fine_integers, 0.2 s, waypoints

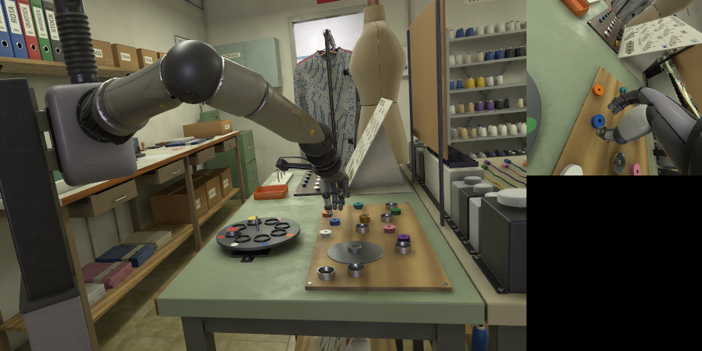R 481 -326 39, 0 0 -100, 89 45 0, 34, tips 13 16 105, 20 63 105, 5 63 105, -9 34 55. Base. Camera -76 -975 304, 49 85 -20, 85 -52 -11
48070,-32629,3879,16429,26774,51,3425,1293,1568,10468,1951,6250,10530,542,6257,10523,-858,3379,5530,0,0,0

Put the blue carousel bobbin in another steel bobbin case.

48070,-32629,1679,16428,26778,46,3452,1302,1593,10474,1950,6258,10530,539,6189,10524,-861,3381,5490,49,10,-6
